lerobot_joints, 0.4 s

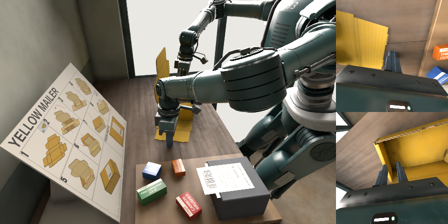R joints 92 28 -108 101 -98 71 -107, 457 -88 898, 11 0 -99, -4 100 -1, 24. L joints 85 51 -110 101 -99 66 -126, 441 258 832, 1 0 -100, -4 100 0, 0. Torso joints 412. Base. Camera 314 782 1296, 20 -82 -53, -97 -22 -3
{"right_j1.pos": 92.0, "right_j2.pos": 27.8, "right_j3.pos": -107.9, "right_j4.pos": 100.8, "right_j5.pos": -97.6, "right_j6.pos": 71.4, "right_j7.pos": -107.4, "right_grip.pos": 22, "left_j1.pos": 84.7, "left_j2.pos": 51.5, "left_j3.pos": -110.5, "left_j4.pos": 100.8, "left_j5.pos": -98.9, "left_j6.pos": 66.4, "left_j7.pos": -125.6, "left_grip.pos": 0, "t1.pos": 412.3, "forward.pos": 0.0, "left.pos": 0.0, "turn_left.pos": 0.0}

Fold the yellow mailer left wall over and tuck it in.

{"right_j1.pos": 90.7, "right_j2.pos": 28.0, "right_j3.pos": -108.6, "right_j4.pos": 100.1, "right_j5.pos": -98.7, "right_j6.pos": 69.6, "right_j7.pos": -107.9, "right_grip.pos": 22, "left_j1.pos": 84.3, "left_j2.pos": 49.1, "left_j3.pos": -110.1, "left_j4.pos": 100.9, "left_j5.pos": -98.9, "left_j6.pos": 67.1, "left_j7.pos": -122.7, "left_grip.pos": 0, "t1.pos": 411.2, "forward.pos": 0.1, "left.pos": 0.0, "turn_left.pos": 0.0}
